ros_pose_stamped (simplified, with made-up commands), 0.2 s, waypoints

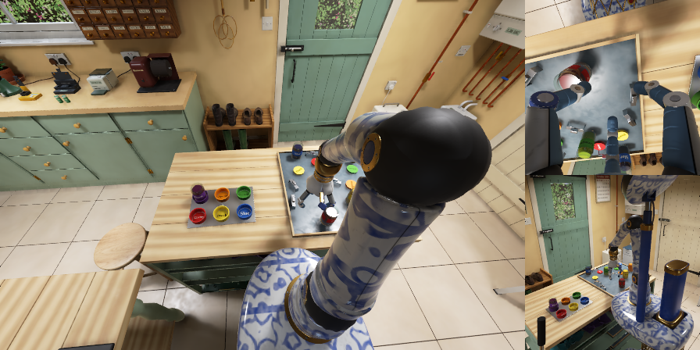R 376 -75 142, 1 0 -100, 67 75 0, 69, tips 0 -43 146, 37 21 147, -37 21 146. Base. Head -4 50. Camera 17 145 742, 64 -5 -77, -8 -100 0
pose: {position: {x: 0.3764, y: -0.0748, z: 0.1423}, orientation: {x: 0.357, y: 0.934, z: 0.001, w: 0.003}}
gripper: {position: 0.0695}
thumb: {thumb_x: 0.0000, thumb_y: -0.0431, thumb_z: 0.1462}
index: {index_x: 0.0369, index_y: 0.0215, index_z: 0.1467}
middle: {middle_x: -0.0367, middle_y: 0.0214, middle_z: 0.1465}
base: {forward: 0.0000, left: 0.0000, turn_left: 0.000}
head: {pan: -0.077, tilt: 0.871}

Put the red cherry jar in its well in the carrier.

pose: {position: {x: 0.3548, y: -0.1502, z: 0.1291}, orientation: {x: 0.381, y: 0.924, z: -0.005, w: 0.000}}
gripper: {position: 0.0696}
thumb: {thumb_x: 0.0000, thumb_y: -0.0433, thumb_z: 0.1462}
index: {index_x: 0.0372, index_y: 0.0216, index_z: 0.1467}
middle: {middle_x: -0.0368, middle_y: 0.0214, middle_z: 0.1465}
base: {forward: -0.0002, left: 0.0004, turn_left: 0.000}
